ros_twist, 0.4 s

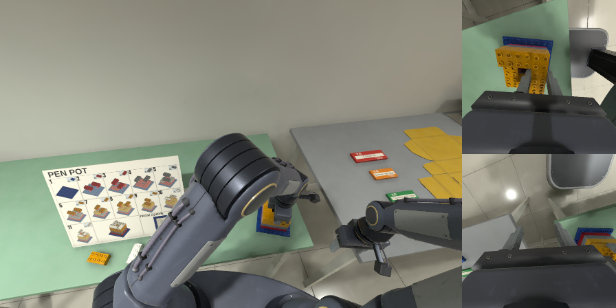R 278 -324 114, 0 0 -100, -5 100 0, 66. L 373 -125 88, 0 -1 -100, -100 8 0, 30. Base. Camera 50 6 759, 67 7 -74, 10 -99 0

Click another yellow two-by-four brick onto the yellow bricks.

right_twist: {linear: {x: -0.001, y: 0.001, z: 0.001}, angular: {x: 0.00, y: 0.00, z: 0.00}}
right_gripper: {position: 0.066}
left_twist: {linear: {x: -0.005, y: -0.003, z: -0.028}, angular: {x: 0.07, y: 0.00, z: 0.00}}
left_gripper: {position: 0.000}
cmd_vel: {linear: {x: 0.000, y: 0.000}, angular: {z: 0.000}}
